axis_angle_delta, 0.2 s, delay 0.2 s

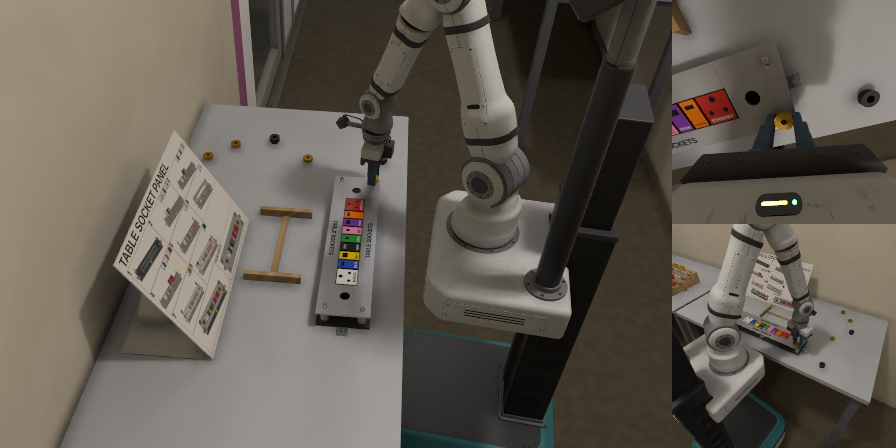R 338 -165 62, 0 0 -100, -8 -100 0, 25. Base. Camera 179 1176 1145, 14 -72 -68, -98 -20 1

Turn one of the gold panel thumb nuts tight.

position: 0.0 0.0 0.0; rotation: 0.00 0.00 -1.00 57.0; gripper: 2.2
base: 0.0 0.0 0.0
